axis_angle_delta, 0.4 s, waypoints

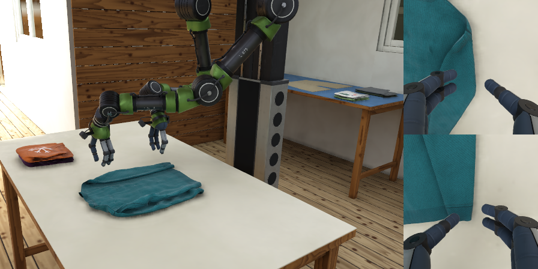R 323 -138 84, 0 0 -100, -15 -99 0, 34, tips 0 -26 146, 12 25 147, -12 25 147. L 571 -165 82, 0 1 -100, 13 -99 -1, 42, tips 0 30 145, 12 -29 146, -12 -29 146. Base. Camera 1194 1069 609, -65 -70 -30, -74 67 3

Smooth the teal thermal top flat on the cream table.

right position: 0.4 0.4 -6.3; rotation: 1.00 0.03 0.02 3.7; gripper: 3.4; thumb: 0.0 0.0 -0.1; index: 0.0 0.0 0.0; middle: 0.0 0.0 0.0
left position: 0.2 0.1 -6.3; rotation: 0.99 0.12 -0.01 3.2; gripper: 4.3; thumb: 0.0 0.0 0.0; index: 0.0 0.0 0.0; middle: 0.0 0.0 0.0
base: 0.0 0.0 0.0
